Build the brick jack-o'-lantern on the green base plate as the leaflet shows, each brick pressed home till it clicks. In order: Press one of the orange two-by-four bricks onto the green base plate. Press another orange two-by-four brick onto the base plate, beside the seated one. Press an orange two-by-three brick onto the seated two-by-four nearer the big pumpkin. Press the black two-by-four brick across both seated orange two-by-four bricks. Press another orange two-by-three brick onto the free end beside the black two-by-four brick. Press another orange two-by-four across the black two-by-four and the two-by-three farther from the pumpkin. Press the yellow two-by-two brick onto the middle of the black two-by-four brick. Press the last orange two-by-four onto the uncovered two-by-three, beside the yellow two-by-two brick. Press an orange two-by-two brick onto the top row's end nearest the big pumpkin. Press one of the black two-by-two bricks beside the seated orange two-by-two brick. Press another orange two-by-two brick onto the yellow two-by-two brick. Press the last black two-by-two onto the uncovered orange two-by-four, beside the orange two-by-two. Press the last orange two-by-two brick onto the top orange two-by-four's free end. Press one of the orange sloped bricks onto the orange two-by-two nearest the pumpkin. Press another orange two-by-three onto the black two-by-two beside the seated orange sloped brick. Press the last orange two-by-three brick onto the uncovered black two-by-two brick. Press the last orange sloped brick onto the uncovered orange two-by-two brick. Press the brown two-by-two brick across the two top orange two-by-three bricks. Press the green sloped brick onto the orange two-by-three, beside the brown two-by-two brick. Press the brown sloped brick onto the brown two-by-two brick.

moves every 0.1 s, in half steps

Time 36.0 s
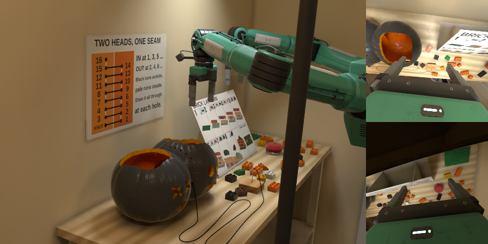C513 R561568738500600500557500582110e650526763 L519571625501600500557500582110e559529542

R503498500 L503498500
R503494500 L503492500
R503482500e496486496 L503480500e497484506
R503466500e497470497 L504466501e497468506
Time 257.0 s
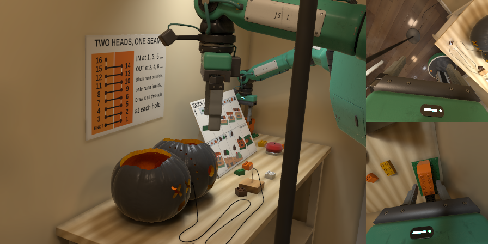C513 R581619780500600500418500558049e640527719 L515545451501600500499500600110e595504407

R504464493
R511460483500490500500
R518468465500476500500
R530480446500460500500
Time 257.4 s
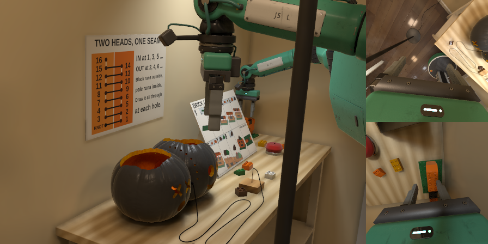C513 R584612775501600500412501547049e648524719 L515545451501600500499500600110e595504407

R538492429500448500500
R543500420499442501500e573482486
R543506420499440501500e566486484
R543508420499438499500e560482482
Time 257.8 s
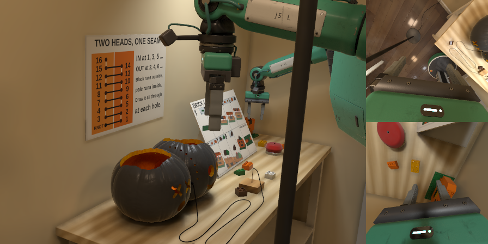C513 R593613758500600501400500504049e664519715 L515545451501600500499500600110e595504407

R543510417499440499500e556482481
R543512417497440500500
R542512419499440501500
R538512418500440500500
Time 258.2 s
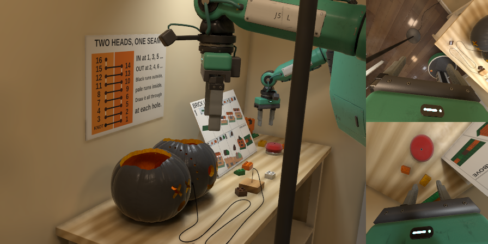C513 R602616740500600501409501459049e676515711 L515545451501600500499500600110e595504407

R532512415499440499500e535486483
R520514413499440499500e525492488
R510514412500440500500e512492492
R500514411499442499500e497492500
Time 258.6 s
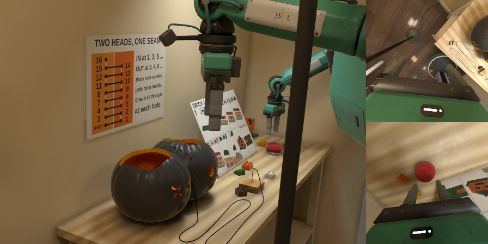C513 R606619721500600501437501422049e681512708 L515545451501600500499500600110e595504407

R486514411497442500500e485498508
R474514416497440500500e467506516
R465514419500440500500e457510520
R457514423500440500500e446518524
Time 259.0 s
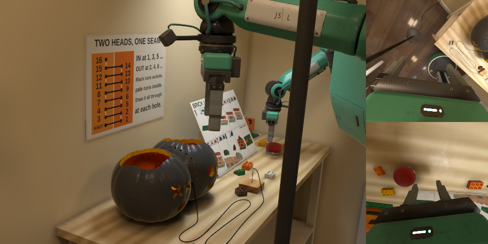C513 R599622703500600501478501402049e675512711 L515545451501600500499500600110e595504407

R450514424500440500500e437520527
R445512427500440500500e432524527
R446512429497440500500e427532523
R446512429497442500500
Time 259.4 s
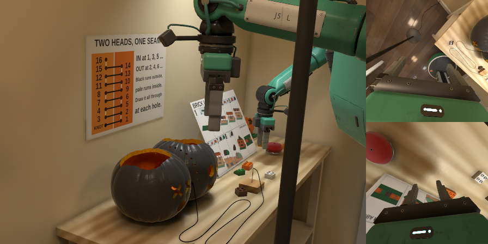C513 R587625687500600500524500403049e661518716 L515545451501600500499500600110e595504407

R446512429500442500500
R448514433500440500500
R452514437500440500500
R460514447500440500500
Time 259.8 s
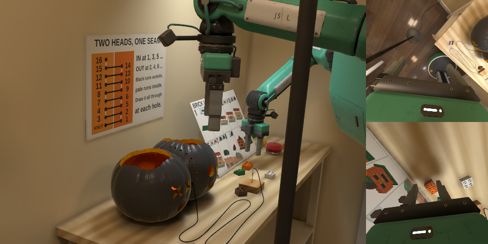C513 R576629673500600501565500424049e642525719 L515545451501600500499500600110e595504407

R467514453499442501500
R476514467499448501500
R485514481500456500500
R495508490500472500500
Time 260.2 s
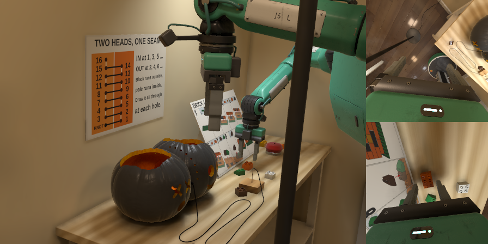C513 R571632666500600500588500453049e632530719 L515545451501600500499500600110e595504407

R498502496
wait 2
R503498500500500500500
hold
R503502500
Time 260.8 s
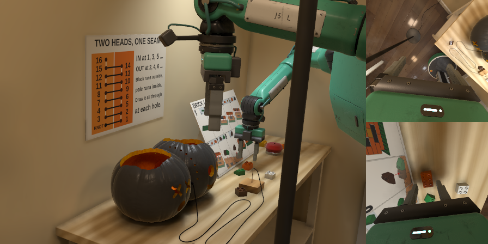C513 R571632666500600500589500455049e631530719 L515545451501600500499500600110e595504407

R506510503
R507520504
R504528501
R503530500
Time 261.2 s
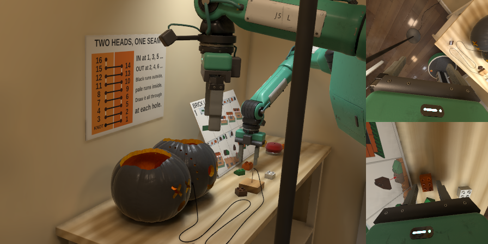C513 R571637667500600500589500455049e630531719 L515545451501600500499500600110e595504407

R500522500
R503512500
R503504500
hold
hold
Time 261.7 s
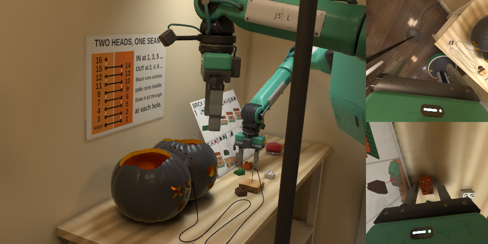C513 R571640667500600500589500455049e628533719 L515545451501600500499500600110e595504407

R501500499500500500460
R501500499500500500460
R501498501500500500460
R501498501500500500469
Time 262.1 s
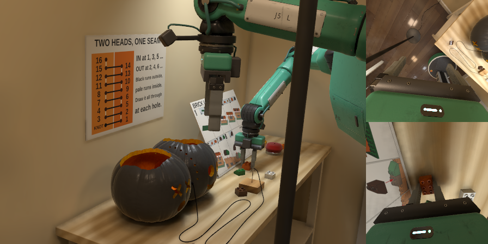C513 R571640667500600500589500455031e628533719 L515545451501600500499500600110e595504407

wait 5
R501500501
hold
hold
R503492500
R503480500
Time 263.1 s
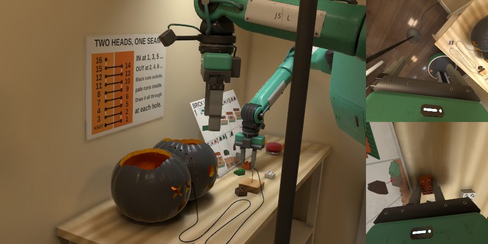C513 R571640667500600500589500455030e628533719 L515545451501600500499500600110e595504407

R501464501
R505450507
R512430522
R519416542500502500500
